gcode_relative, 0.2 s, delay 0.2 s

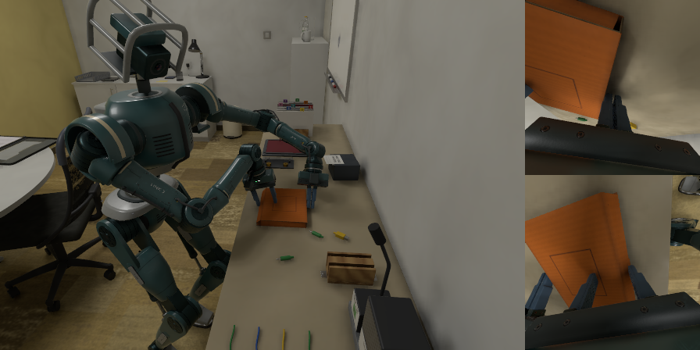R 352 176 811, 21 15 -97, -91 -32 -25, 55. L 505 235 799, 14 -57 -81, 93 35 -8, 3. Base. Camera 762 -697 1435, -39 79 -47, 90 43 -2

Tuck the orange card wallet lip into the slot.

T1 G91 G1 X-3.5 Y-1.2 Z15.8 A1.0 B-2.5 C0.0 S54.7
T2 G91 G1 X1.0 Y0.1 Z13.2 A0.0 B0.0 C0.0 S6.7
